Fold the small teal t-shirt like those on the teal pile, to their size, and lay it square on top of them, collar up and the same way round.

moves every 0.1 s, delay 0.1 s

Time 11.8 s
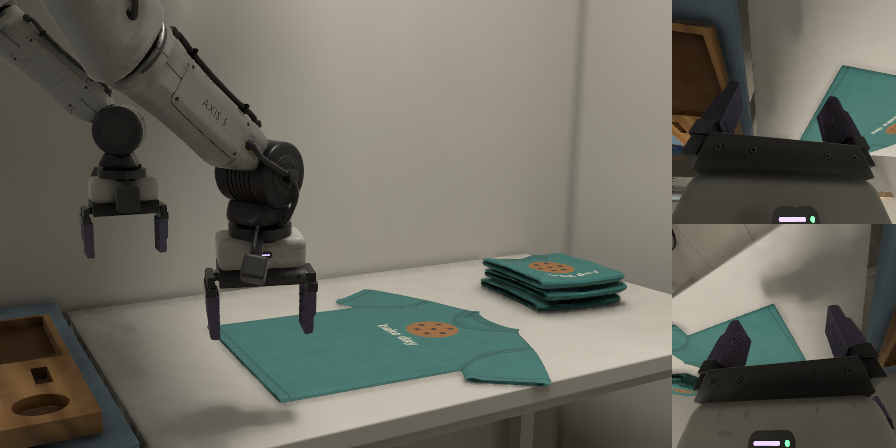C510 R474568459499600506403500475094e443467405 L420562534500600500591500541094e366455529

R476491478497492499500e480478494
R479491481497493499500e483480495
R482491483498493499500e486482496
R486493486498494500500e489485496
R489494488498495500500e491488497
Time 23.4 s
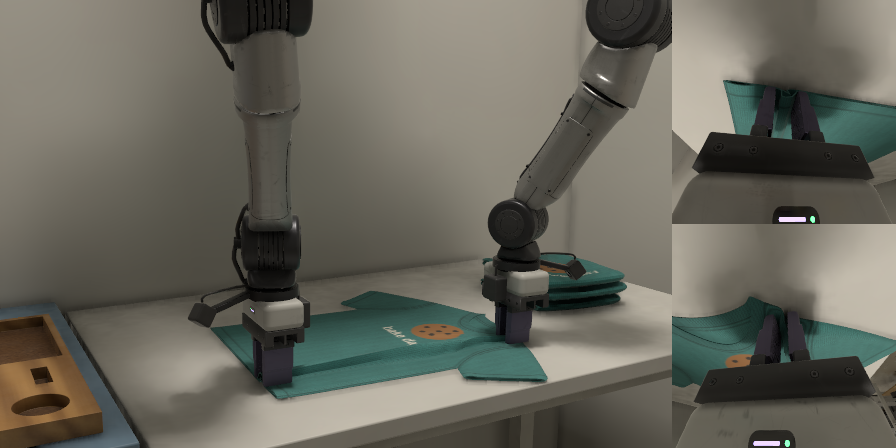C510 R567596532500600500542500409010e598476513 L479596492500600500459500591020e479476456

R501502500500500500497 L500503499500500500497
hold
L500503499500500500497
hold
R501502500500500499497 L500503499500500500497
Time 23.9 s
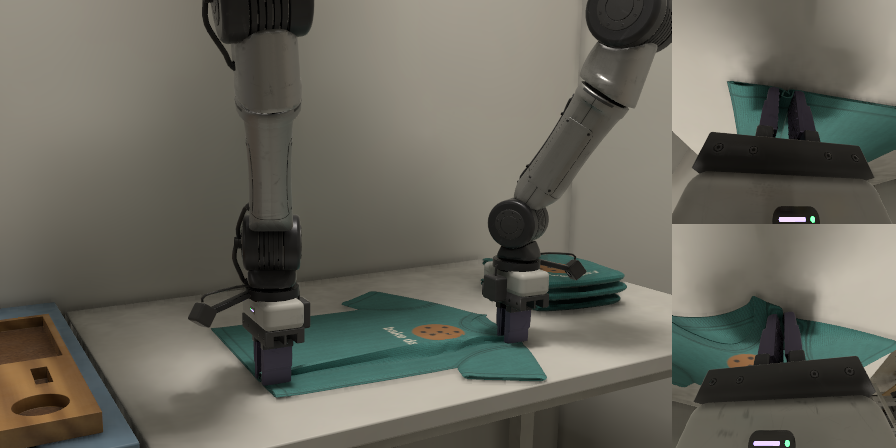C510 R567596532499600500542501409006e598476514 L479596492500600500459500591015e479476456

hold
L499503500500500500497
hold
L499503500500500500497
R500502501500500500508
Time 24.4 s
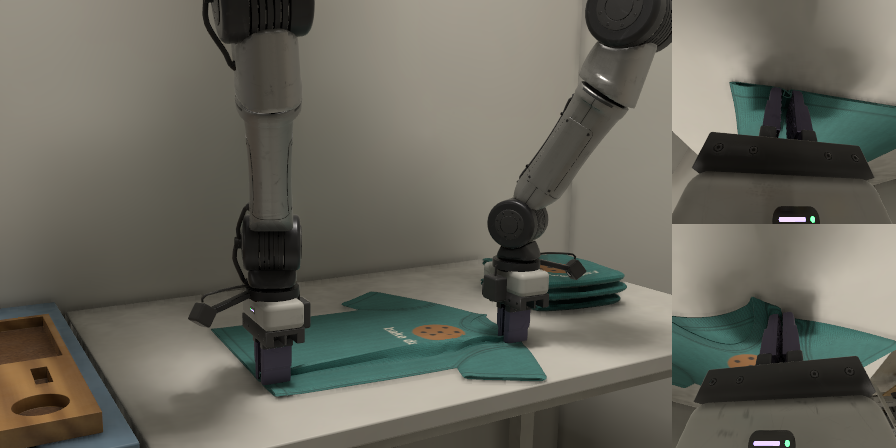C510 R567596532500600500541500409003e598476513 L479596492500600500459500591007e479476456

hold
hold
hold
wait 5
R500501501500500500504 L499502500500500500497
R500500501 L499501500
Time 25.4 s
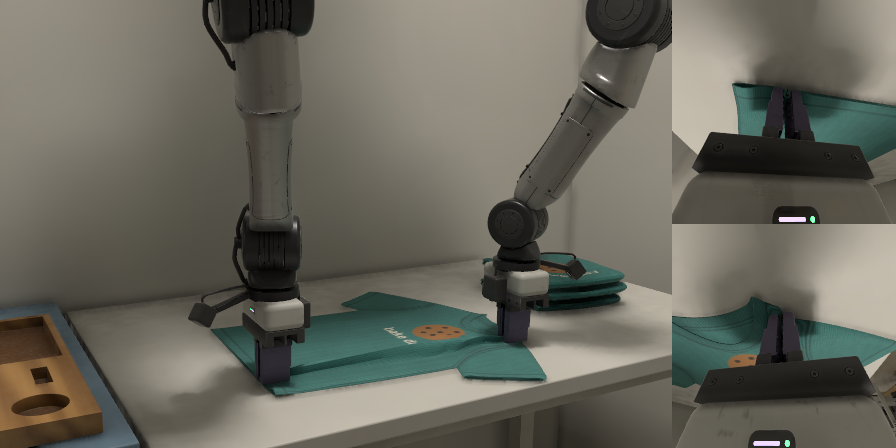C510 R567596532499600500541500409004e598476514 L479596492500600500459500591007e479476456

R500498502 L499498500
R500494503 L498495501
R500490504 L497491503
R499488506e504494495 L496487506500500500497
R497485508e505493496 L496485508
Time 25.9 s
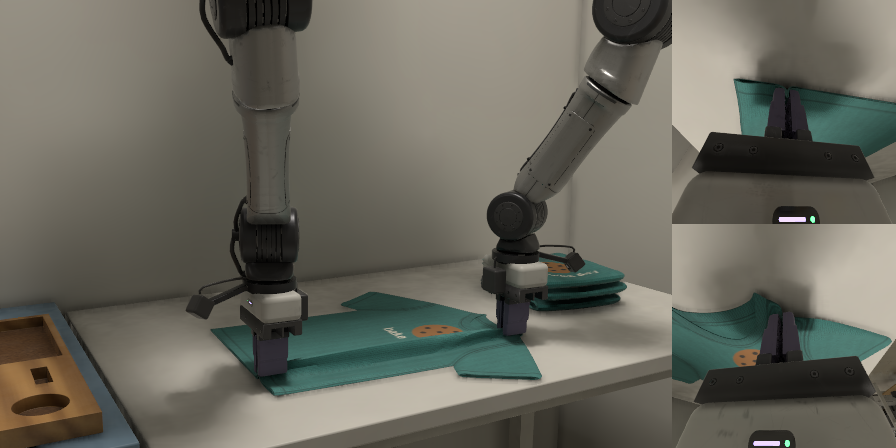C510 R567592534500600500541500409003e601474512 L477592493500600500459500591003e479474453

R495483511e508494498 L495483510
R495481514e509494499 L494481513500500500504
R494479515 L493480516
R492478517 L492479517
R491479518 L491478518
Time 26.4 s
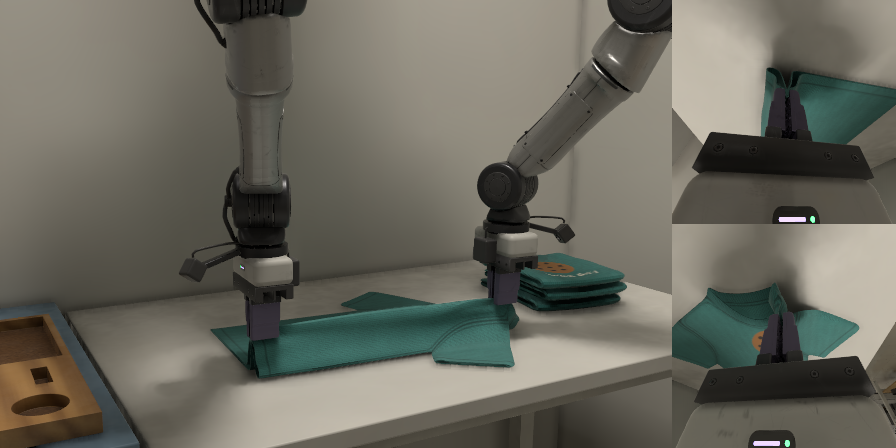C510 R563581542500600500541500409003e605471512 L474581501500600500459500591004e478471450

R491479519 L490478519
R491478520 L490478520e499499499
R491478521 L491479521e500501500
R491479521 L491479521e499502501
R491480521 L490480521e497503503
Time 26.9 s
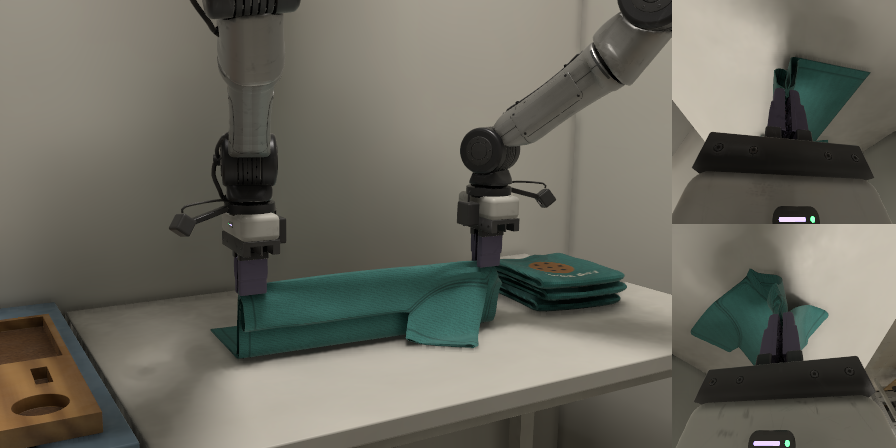C510 R558568553500600500541500409003e608470514 L469568512500600500458500591004e477471449

R490480520 L490480521e497504504
R491481520 L490481520e497505505
R491483520 L491482519e497506505
R492485519 L492484518e497506506
R492487517 L492487517e497507507
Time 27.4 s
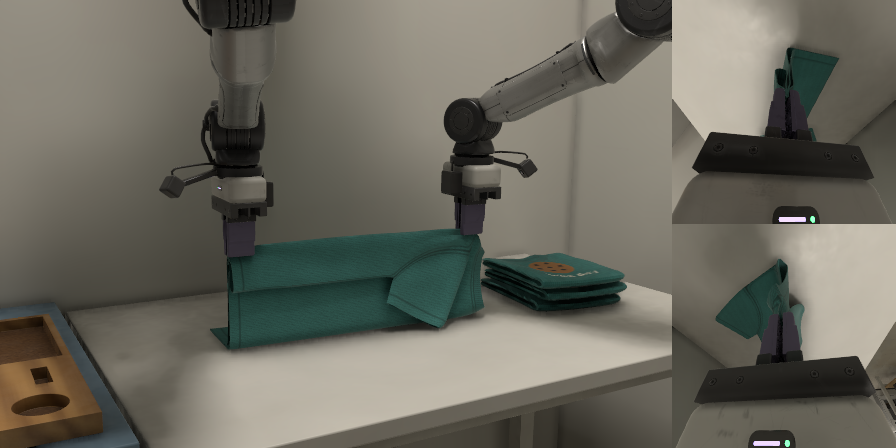C510 R553558564500600500541500409003e609473517 L464558523500600500458500591004e475473451

R494489514 L494490514e498506506
R495491511 L495492511e499505505
R497494507 L496494508
R498497505 L497496505
hold
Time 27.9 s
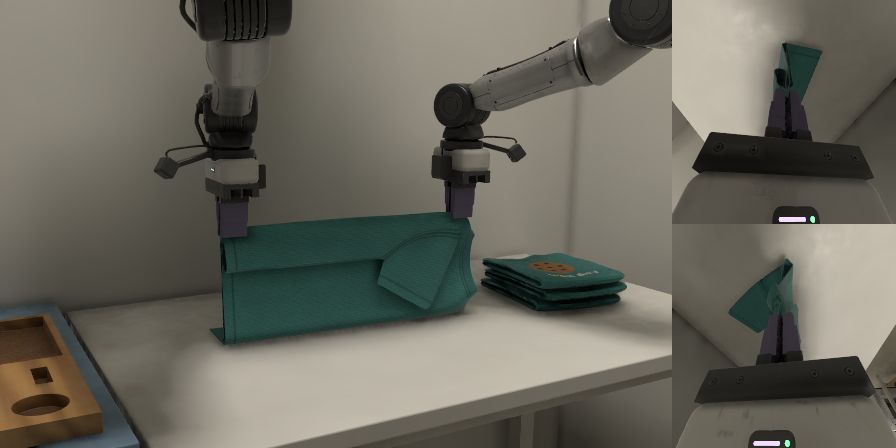C510 R551554569499600500541500409003e608475520 L461554528500600500459500591004e474476454

R500499501
R500500500
hold
hold
hold
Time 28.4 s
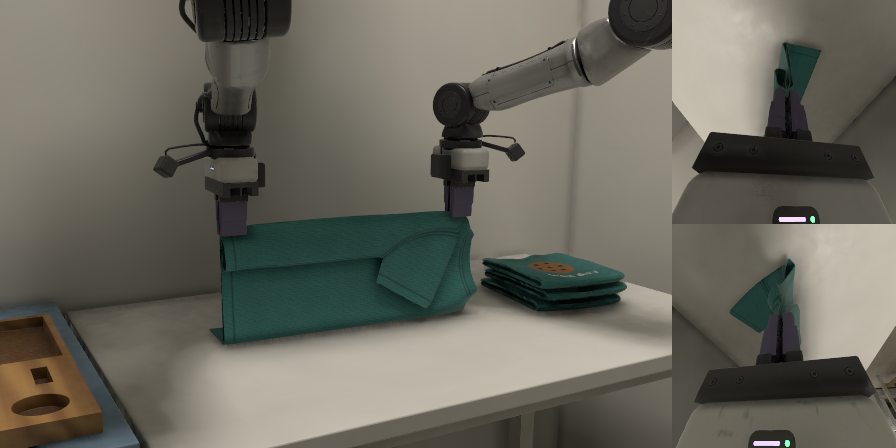C510 R551554569500600500541500409003e608475520 L461554528500600500459500591004e474476454

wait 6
Re504500506
Re514501519
Re521501531
Re522500535
Re520499536
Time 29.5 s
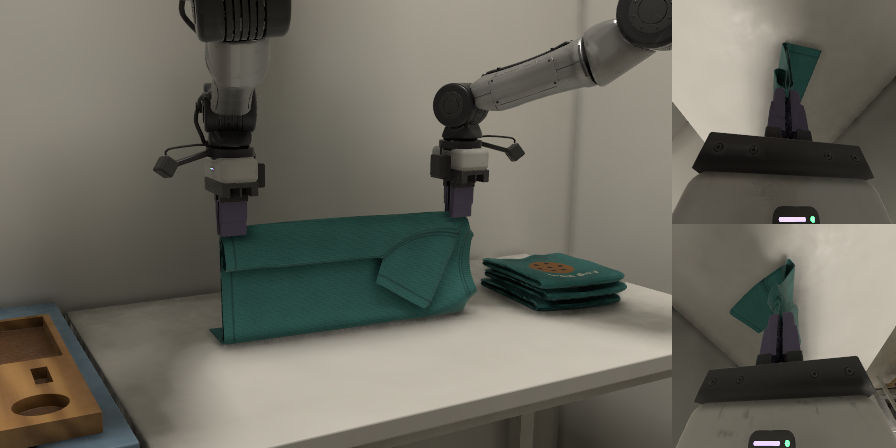C510 R551554569500600501541501409003e616475531 L461554528500600500458500591004e474476454

Re517500537
R500500500e515499537
Re512499536
R501502499e507499525 L500503499
R501506498 L501507498
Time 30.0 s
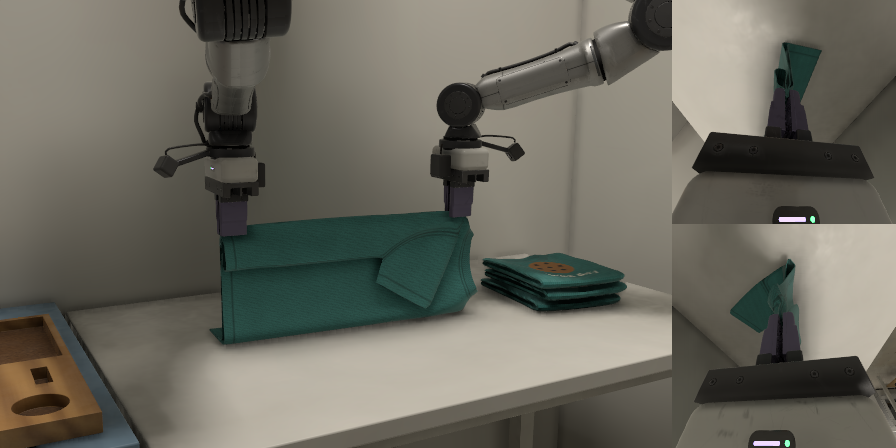C510 R551554569500600501541501409003e623474549 L461554528500600500459500591004e474476454

R501509496 L502509496
R502511495 L502510495
R504512492 L503511492
R505511489 L505511489
R506511486501500500500 L506512486501500500500
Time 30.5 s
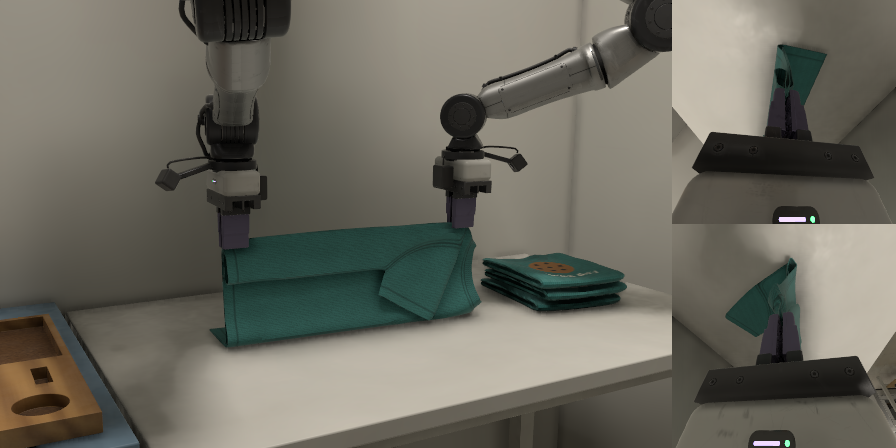C510 R552560566500600500541500409003e622475547 L463559525500600500458500591004e474475453

R507513485502500501500 L507513485503500501500
R508515482503500502500 L507514483504500502500
R509517482505500502500 L508516481504500502500
R509518482506500502500 L509519481505500502500
R508519482506500502500 L508520482506500503500e509493496
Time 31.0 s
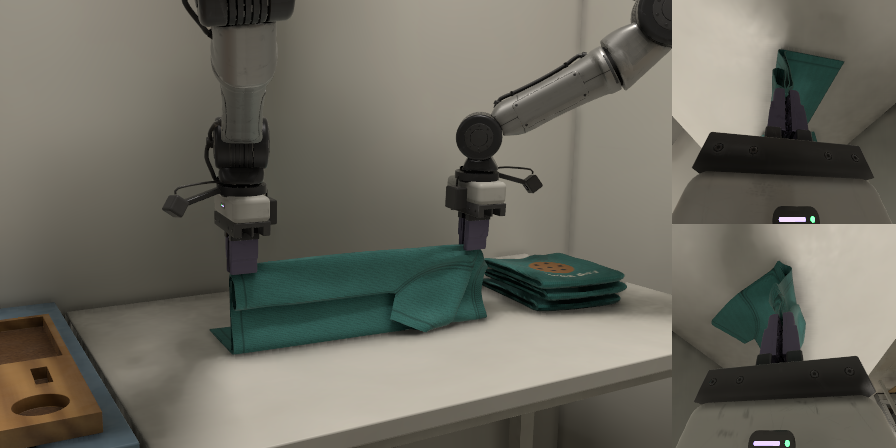C510 R556568557497600506541507409003e622473540 L467568516497600506459493591004e476471449

R508520483506500503500 L508520483506500503500e511494497
R508520483507500503500 L508520483507500503500
R507519485507500503500e493500485 L507519484507500503500
R507519485507500503500e491500485 L506519485507500504500
R507518487507500503500 L506518486507500504500
